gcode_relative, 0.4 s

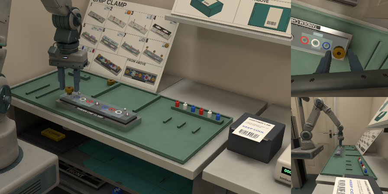R 460 91 66, 0 0 -100, -31 95 -1, 37. Camera -497 -769 620, 78 47 -42, 53 -85 4

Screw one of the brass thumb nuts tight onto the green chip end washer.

G91 G1 X0.1 Y0.2 Z-0.1 A0.0 B0.0 C30.2 S37.2
